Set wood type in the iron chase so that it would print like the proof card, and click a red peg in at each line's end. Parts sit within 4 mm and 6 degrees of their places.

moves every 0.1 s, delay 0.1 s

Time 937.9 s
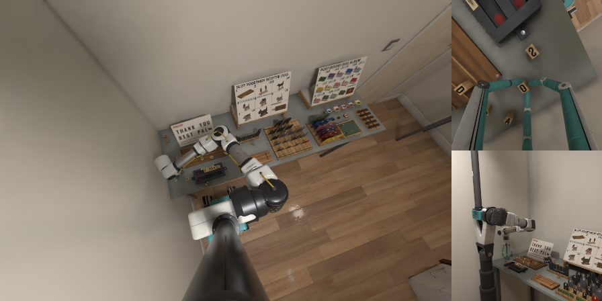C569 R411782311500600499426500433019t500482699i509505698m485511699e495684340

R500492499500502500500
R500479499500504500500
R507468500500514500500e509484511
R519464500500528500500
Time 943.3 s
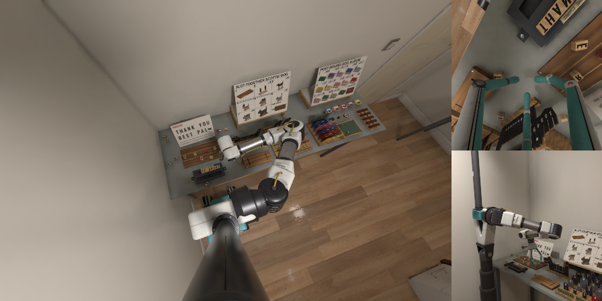C569 R509769349512598514451494587039t500474699i523513699m478514700e589677343

R568501538507510496500e546483469
R567502538507510496500e543485468
R567504537507510496500e539487468
R564507535507509497500e534490469
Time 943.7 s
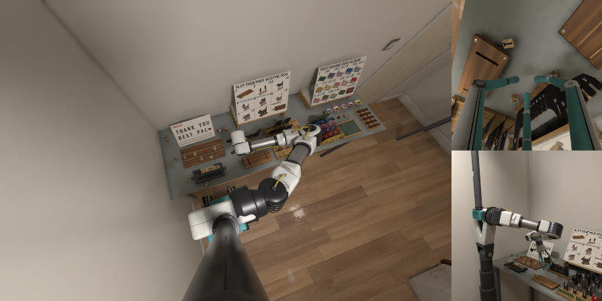C569 R531770362518597519461489591039t500474699i523513699m478514700e604672333

R554510529506507498500e525494475
R541512522505505498500e517497482
R524509513
R511505506
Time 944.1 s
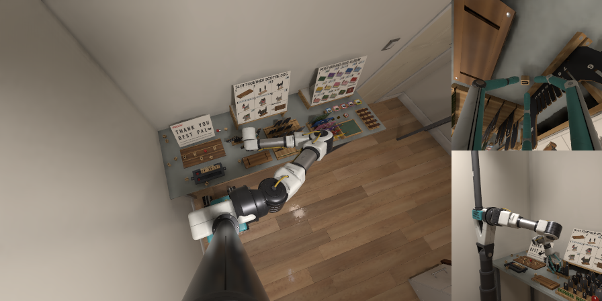C569 R550773373522595523468484594039t500474699i523513699m478514700e612669325

hold
hold
hold
hold
hold
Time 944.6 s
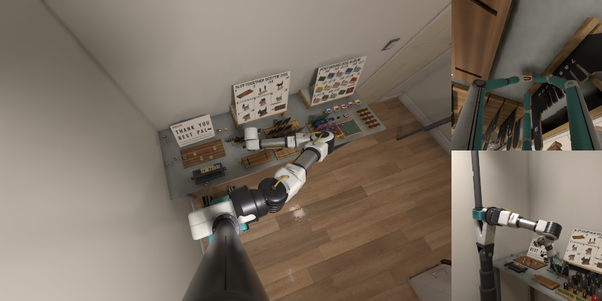C569 R553775374523594525469483594039t500474699i523513699m478514700e613669324

R499498499
R498498499
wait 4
R500504499
R501510500500498500500
R502514501
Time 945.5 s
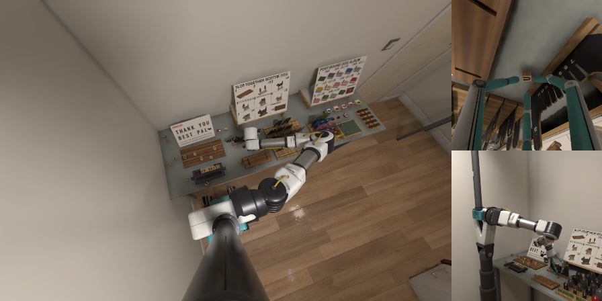C569 R553775375523594525469483594039t500474699i523513699m478514700e613670325

R503514503t500503500i498499500m502498500
R502511502t500508500i493496500m507495500
R502508501t500501500i498499500m502498500
R501505500t500505499i493496498m507496498
